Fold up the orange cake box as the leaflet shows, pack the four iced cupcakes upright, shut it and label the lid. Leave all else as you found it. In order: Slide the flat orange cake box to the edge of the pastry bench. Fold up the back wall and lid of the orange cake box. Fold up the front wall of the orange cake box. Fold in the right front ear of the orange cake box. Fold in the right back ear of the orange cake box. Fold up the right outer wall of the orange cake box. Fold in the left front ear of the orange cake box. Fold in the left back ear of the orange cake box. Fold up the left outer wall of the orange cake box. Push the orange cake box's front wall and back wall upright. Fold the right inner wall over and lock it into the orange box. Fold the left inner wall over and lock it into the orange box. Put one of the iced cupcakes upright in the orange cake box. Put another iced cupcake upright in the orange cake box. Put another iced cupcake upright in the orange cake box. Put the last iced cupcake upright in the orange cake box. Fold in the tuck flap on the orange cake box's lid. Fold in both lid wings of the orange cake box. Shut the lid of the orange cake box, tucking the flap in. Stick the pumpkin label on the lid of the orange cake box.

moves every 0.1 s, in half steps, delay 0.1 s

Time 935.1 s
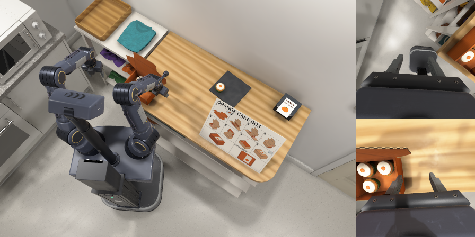C568 R487894452513597520582501442070e453779394 L380889483500600500600500492066e362786421

R636500494
R639500520
R638502536e574526558
R635502541e569534563
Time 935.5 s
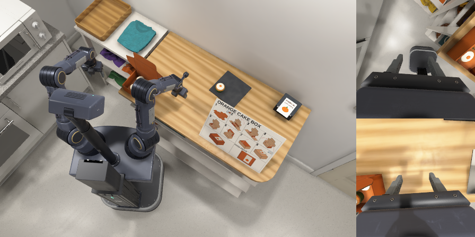C568 R515894455514597520582500442070e471781401 L380889483500600500600500492066e362786421

R635502541e569542565
R635502541
R633504539
R637504540
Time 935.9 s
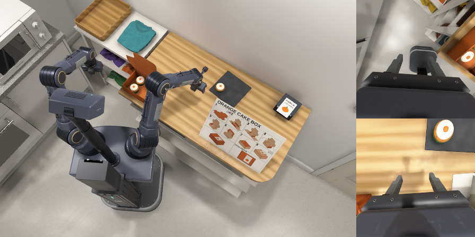C568 R543895464514597520582500442070e485791413 L380889483500600500600500492066e362786420

R633506539
R627512539
R599522532
R573530525
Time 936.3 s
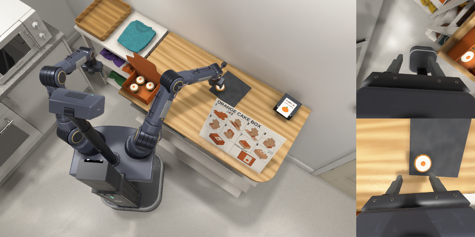C568 R568898471513597520582500442070e501806423 L380889483500600500600500492066e362786420

R535520513
hold
hold
hold
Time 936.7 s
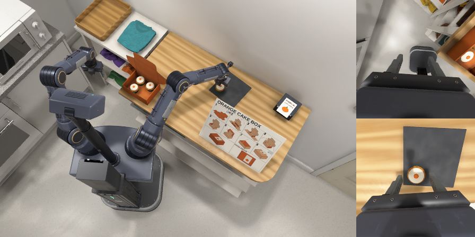C568 R573901473514597520582500442070e504810425 L380889483500600500600500492066e362786420

hold
hold
R496498499
R494496499
hold
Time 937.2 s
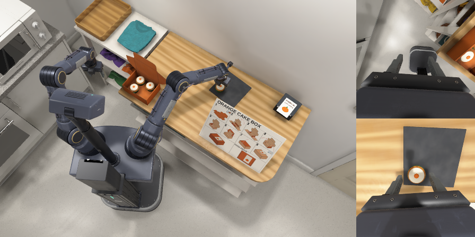C568 R573901473514597520582500442070e504810425 L380889483500600500600500492066e362786420

hold
hold
R499528496500500500497e503518514
R501558494500500500496
R498574492
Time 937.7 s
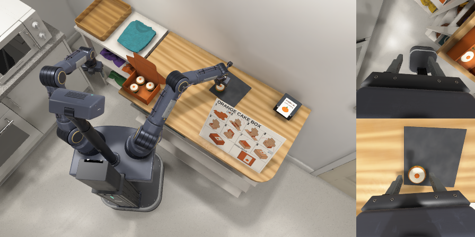C568 R573904473514597520582500442070e504813427 L380889483500600500600500492066e362786420

R499560496
R498534498
R498512498500500500497
hold
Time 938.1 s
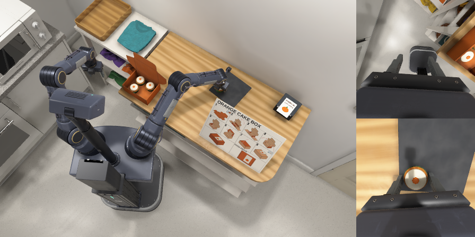C568 R573915473514597520582500442063e506817428 L380889483500600500600500492066e362786420

R498496498500500500497
hold
R500496498500500500497
hold
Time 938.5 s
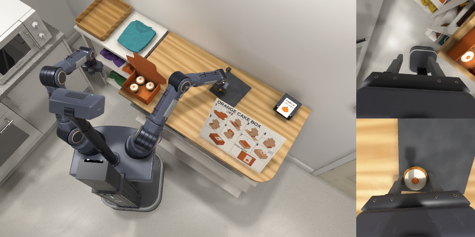C568 R573915473514597520582500442060e507817428 L380889483500600500600500492066e362786420

hold
hold
R498482498500500500497
R496460499
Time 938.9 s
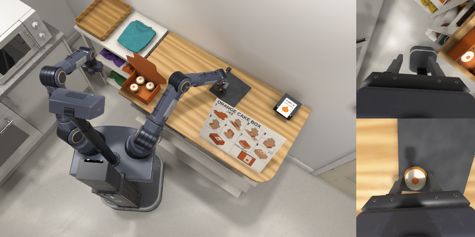C568 R573914473513597519582500442058e506816428 L380889483500600500600500492066e362786420

R489426496
R475406489
R444418477502500498497
R411452464
